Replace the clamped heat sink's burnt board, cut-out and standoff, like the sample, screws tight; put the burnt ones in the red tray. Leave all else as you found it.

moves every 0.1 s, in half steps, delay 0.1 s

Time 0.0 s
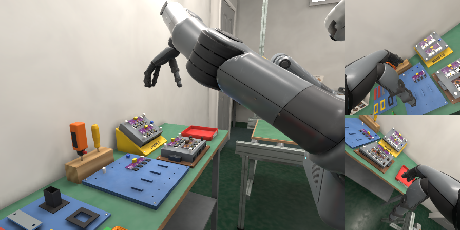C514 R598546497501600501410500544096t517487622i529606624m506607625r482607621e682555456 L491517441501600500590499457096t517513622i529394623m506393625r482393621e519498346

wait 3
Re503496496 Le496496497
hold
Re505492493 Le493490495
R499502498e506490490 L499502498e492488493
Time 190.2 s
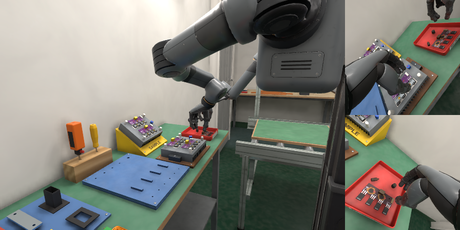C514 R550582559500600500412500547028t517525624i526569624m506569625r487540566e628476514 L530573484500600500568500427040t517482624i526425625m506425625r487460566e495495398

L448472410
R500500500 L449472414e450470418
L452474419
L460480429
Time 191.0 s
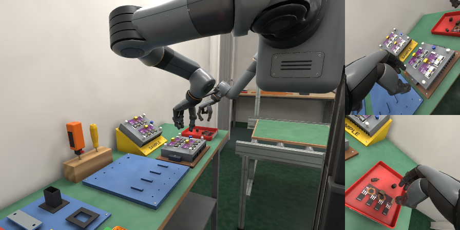C514 R549582559500600500412500547028t517525624i526569624m506569625r487540566e628476514 L511563453500600500568500427040t517482624i526425625m506425625r487460567e476482369

hold
L500500500
hold
hold
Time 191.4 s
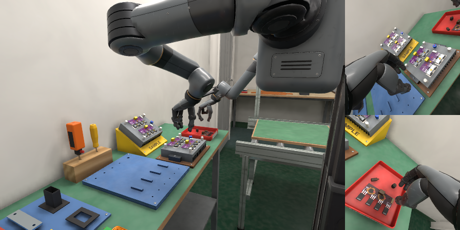C514 R550582559500600500412500547028t517525624i526569624m506569625r487540566e628476514 L510563452500600500568500427040t517482624i526425625m506425625r487460567e476481368

hold
hold
hold
hold
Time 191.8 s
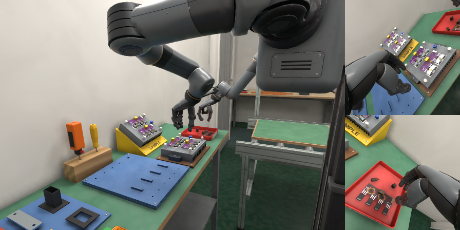C514 R550582559500600500412500547028t517525624i526569624m506569625r487540566e628476514 L510563452500600500568500427040t517482624i526425625m506425625r487460567e476481368

hold
hold
hold
hold
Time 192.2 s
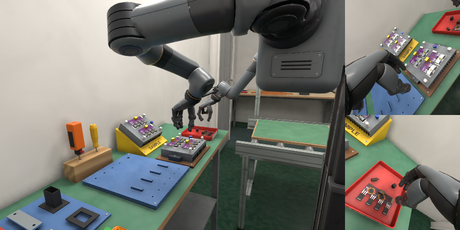C514 R550582559500600500412500547028t517525624i526569624m506569625r487540566e628476514 L510563452500600500568500427040t517482624i526425625m506425625r487460567e476481368

done
